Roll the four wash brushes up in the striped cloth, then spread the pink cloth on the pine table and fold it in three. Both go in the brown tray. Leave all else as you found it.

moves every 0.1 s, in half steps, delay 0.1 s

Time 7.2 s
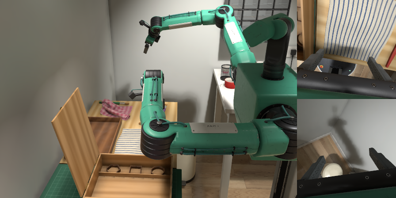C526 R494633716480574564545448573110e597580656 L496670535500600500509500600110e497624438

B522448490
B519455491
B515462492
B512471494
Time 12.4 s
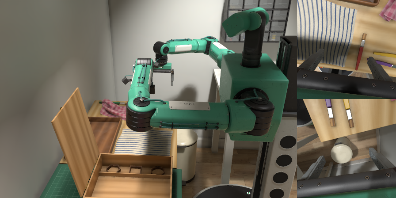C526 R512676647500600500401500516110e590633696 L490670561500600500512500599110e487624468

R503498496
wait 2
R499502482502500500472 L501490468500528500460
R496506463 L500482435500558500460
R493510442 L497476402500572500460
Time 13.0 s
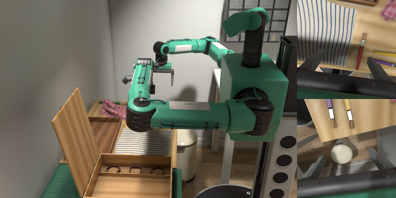C526 R512676645500600500401500516093e587633696 L490669557500600500525500597086e487624462

R490512434 L498472386500572500460
R489516427 L499468378500572500472
R490516425 L500466374500572500500
R492518426e436506482 L498468372498572500500e547478382
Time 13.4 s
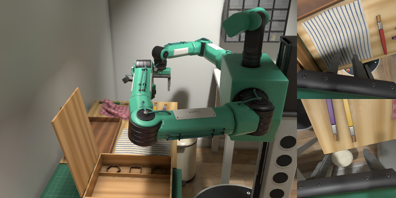C526 R510680631500600501401500516082e575636693 L488663534500600501570500571030e493625438

R491522428 L499468370498572500500e557468384
R493526432 L500466374500572500500e562484388
R493532440 L499468382500572498500e560504404
R495534453 L498474400498572500500e552504425
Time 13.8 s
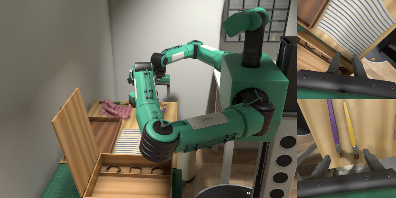C526 R508685617500600500401500516082e563638689 L488657508500600501596500527030e505622415

R497530467 L500480423498566500500e548486441
R501518482 L501488458498542500500e530482466
R501506494500500502500 L501494484
L502498498500504500500
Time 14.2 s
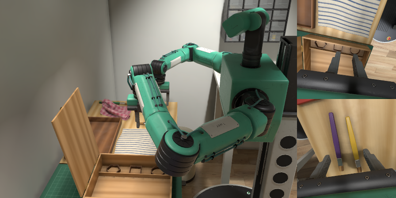C526 R507690611500600501401500516082e559640687 L487653495500600500599500489030e512619407

L502498500500500500500
hold
hold
R502498502
L504498501
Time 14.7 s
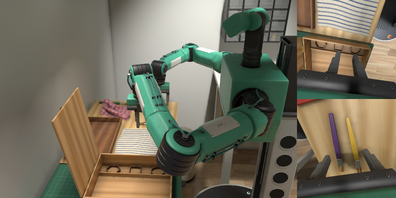C526 R507690611500600500401500516082e559640687 L487653495500600500599500489030e512619407

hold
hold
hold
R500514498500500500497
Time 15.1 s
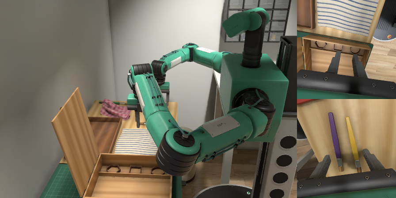C526 R507690611500600500401500516082e559640687 L487653495500600500599500489030e512619407

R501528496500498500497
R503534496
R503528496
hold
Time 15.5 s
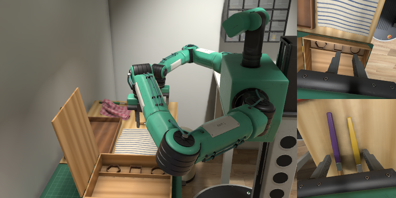C526 R507697610500600500401500515079e559643687 L487653495500600500599500489030e512619407

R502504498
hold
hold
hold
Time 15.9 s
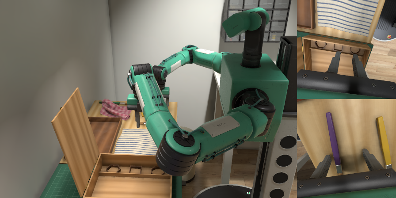C526 R507697610500600500401500515079e559643687 L487653495500600500599500489030e512619407

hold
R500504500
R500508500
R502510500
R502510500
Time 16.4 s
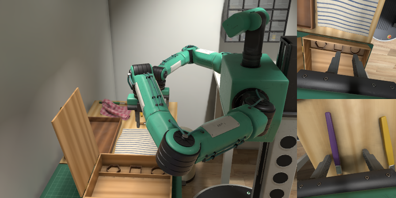C526 R507699610500600500401500515079e559644687 L487653495500600500599500489030e512619407

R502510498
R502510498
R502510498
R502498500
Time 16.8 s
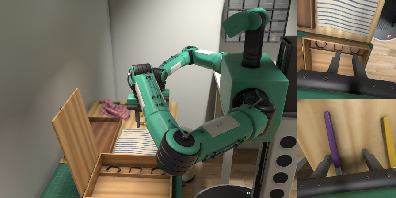C526 R507700610500600500401500515079e559644687 L487653495500600500599500489030e512619407

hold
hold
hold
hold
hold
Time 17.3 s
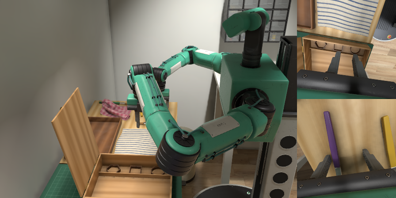C526 R507700611500600500401500515079e559644687 L487653495500600500599500489030e512619407

R516494490500500500487
R529492484500502500460
R531492485500508500463
R524496488500512500500
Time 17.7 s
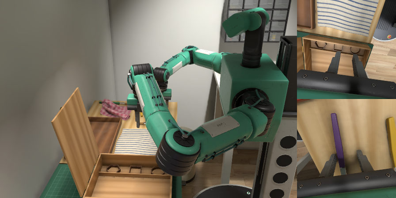C526 R511699608500600500402500517036e560644687 L487653495500600500599500489030e512619407

R513500492498510500500
hold
hold
R502498500500500500474
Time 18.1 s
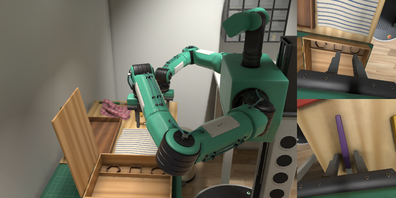C526 R512699607500600499402500522036e560644687 L487653495500600500599500489030e512619407

hold
hold
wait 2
R500498498500500500490
hold
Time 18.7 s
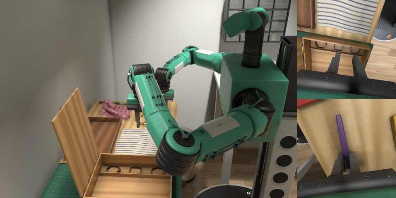C526 R512699607500600499402500522015e560644687 L487653495500600500599500489030e512619407

hold
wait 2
R502472500500496500500
R495448503502490500500
R471440518502484500500
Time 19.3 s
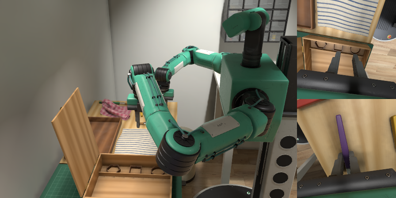C526 R512696607500600499402500520015e560643687 L487653495500600500599500489030e512619407

R442450533500478500500
R420472546500476500500
R415492549500476500500
R429512541502478502500e483500491
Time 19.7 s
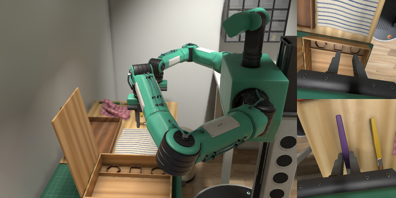C526 R499688615501600500400501504015e557640686 L487653495500600500599500489030e512619407

R451522531502484502500e489504494
R475516516502490502500e491502494
hold
hold
